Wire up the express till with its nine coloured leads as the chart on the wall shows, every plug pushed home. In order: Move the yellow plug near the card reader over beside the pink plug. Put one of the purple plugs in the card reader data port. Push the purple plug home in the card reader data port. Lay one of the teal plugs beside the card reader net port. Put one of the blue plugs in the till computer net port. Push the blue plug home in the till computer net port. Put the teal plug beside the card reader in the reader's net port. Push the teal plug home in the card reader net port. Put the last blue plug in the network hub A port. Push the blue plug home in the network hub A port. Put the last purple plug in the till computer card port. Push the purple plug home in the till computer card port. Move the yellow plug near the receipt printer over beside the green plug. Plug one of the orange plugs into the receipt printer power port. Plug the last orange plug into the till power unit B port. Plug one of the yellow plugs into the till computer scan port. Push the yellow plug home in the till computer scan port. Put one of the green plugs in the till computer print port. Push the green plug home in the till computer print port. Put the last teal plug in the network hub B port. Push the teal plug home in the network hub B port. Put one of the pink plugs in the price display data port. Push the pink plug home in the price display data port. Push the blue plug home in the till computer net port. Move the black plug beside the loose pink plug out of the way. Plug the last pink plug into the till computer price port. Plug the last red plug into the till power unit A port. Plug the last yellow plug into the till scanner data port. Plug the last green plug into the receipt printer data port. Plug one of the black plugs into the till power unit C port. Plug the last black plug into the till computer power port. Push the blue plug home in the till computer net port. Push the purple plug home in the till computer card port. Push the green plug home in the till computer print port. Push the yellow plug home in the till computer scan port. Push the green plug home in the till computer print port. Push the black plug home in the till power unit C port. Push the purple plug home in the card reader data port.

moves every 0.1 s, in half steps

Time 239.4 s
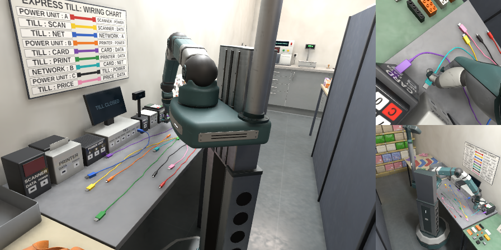C521 R466627595443580519576560474000t551557609i521546620m505537570e490507527

R504490499
R508480498
R507480504498506499500
R505488511493512498500
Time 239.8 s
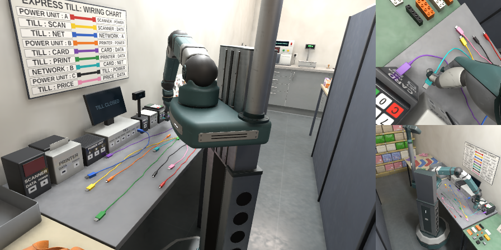C521 R467624596444581519575559471000t551557609i521546620m505537570e490505527

R503494520489514497500
R501498522486516495500
R501498522486516495500
R501498520491514496500
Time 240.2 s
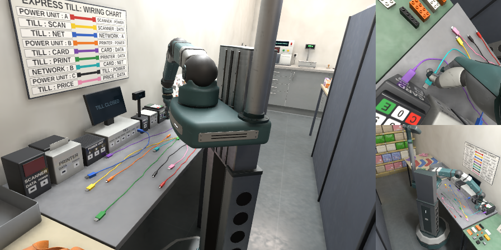C521 R468623601449584518573554457000t551557609i521546620m505537570e490513529

R499498513495510497500
hold
hold
hold
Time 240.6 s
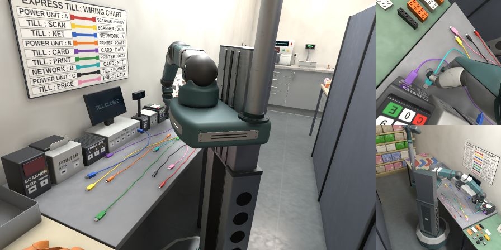C521 R468623602450585518572552454000t551557609i521546620m505537570e490516529

R495500503
R487498505500498500500
R485500506
R489500505
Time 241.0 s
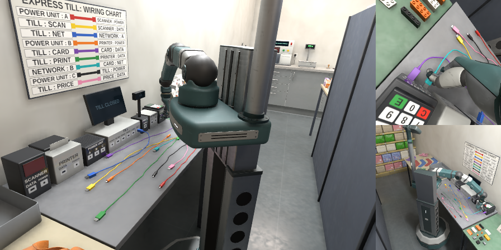C521 R465623603450585518572552455000t551557609i521546620m505537570e489518529

R494500501
R496498501
R496500501
R496502499
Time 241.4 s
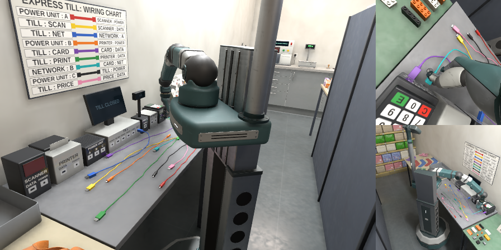C521 R465623603450585518572552455000t551558609i521546620m505537570e489519529

R496502499
R496500501
R497500505
R498502507
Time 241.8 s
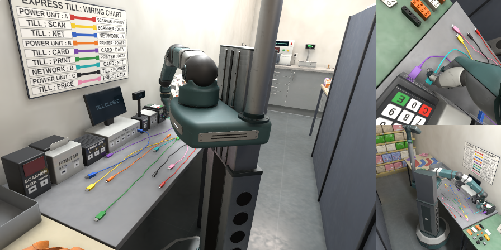C521 R465623603450585518572552455000t551558609i521547620m505537570e489520529

hold
hold
R496502501
R496502499
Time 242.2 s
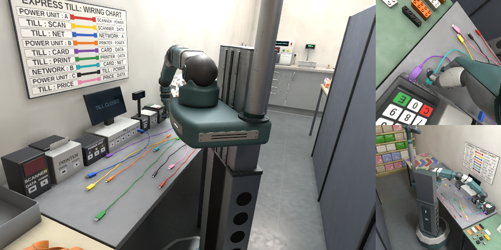C521 R465623603450585518572552455000t551558608i521547620m505537570e489520529

hold
hold
hold
R496502499
R494502500
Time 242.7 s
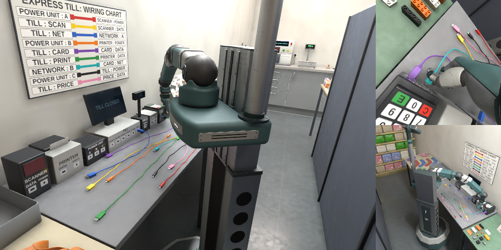C521 R464623603450585518572552455000t551559608i521547620m505537570e489520529

hold
R494500501
R495500505
R496502507
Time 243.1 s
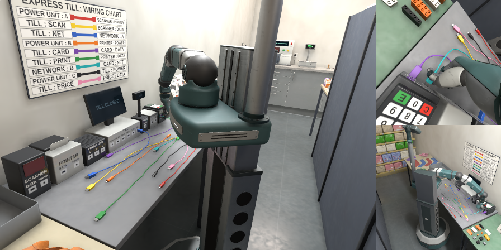C521 R464623604450585518572552455000t551559608i521547620m505537570e489520529

R498502507
R497502503
R494502500
R493500496i499496499
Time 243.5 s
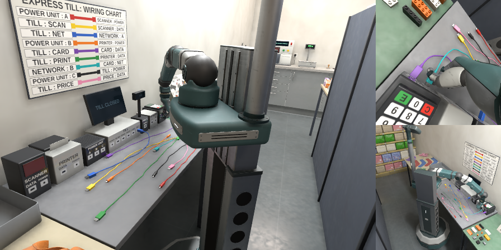C521 R464623604450585518572552455000t551559608i521547620m505537570e489521529

Ri499495498
R494502500
R495502503i500495498
hold
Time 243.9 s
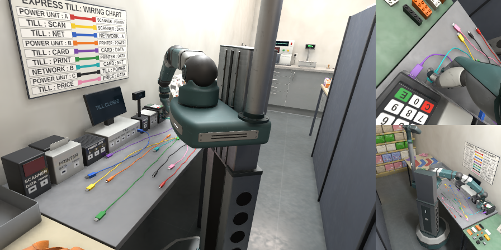C521 R463623604450585518572552455000t550560608i520543619m505537570e488521529

hold
R500502500i500503501
hold
hold
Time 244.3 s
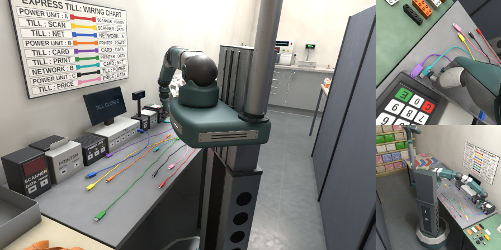C521 R463624604450585518572552455000t548559609i520543619m505537570e488521529

R510498498504500501500
R523498494511500503500
R532496490516500504500
R534494487518500506500
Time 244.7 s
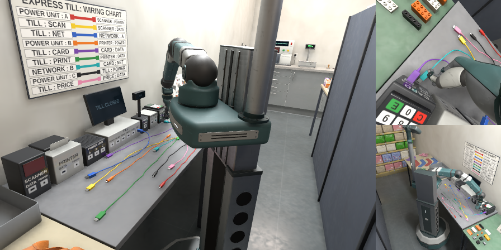C521 R467623603448582523571557459000t548559609i520545619m505537570e490513529

R522496490513500503500
R509498496
hold
R500500500500500500500
hold
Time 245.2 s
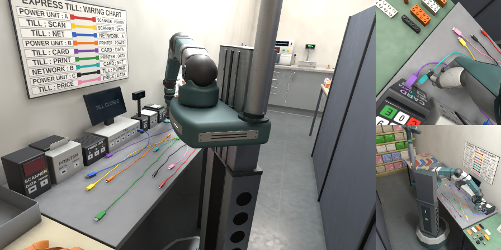C521 R470623602447580528570560462000t548559609i520545619m505537570e492507528

Rt499500501
Rt502494505
Rt506494504
hold
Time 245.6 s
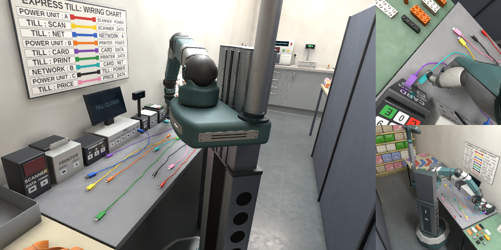C521 R470623602447580528570560462000t551554613i520545619m505537570e492507528

hold
hold
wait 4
R500508498500502500500
R500518498
